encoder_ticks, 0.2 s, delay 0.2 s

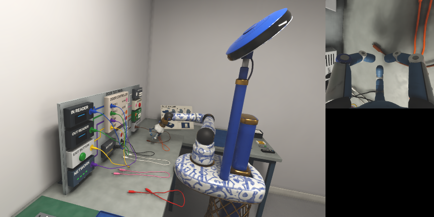R joints 101 87 91 118 76 -62 34, 481 -303 53, 51 -10 -85, -83 19 -52, 24, tips 0 -20 133, 17 10 132, -17 10 132. Torso joints 574. Base. Camera 137 1055 663, 19 -95 -24, -97 -22 8
3196,3042,3079,3390,2914,1344,2433,24,0,-20,133,17,10,132,-17,10,132,574,0,0,2048

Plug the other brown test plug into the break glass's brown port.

3173,3053,3055,3366,2895,1357,2432,24,0,-20,133,17,10,132,-18,10,132,574,0,0,2048
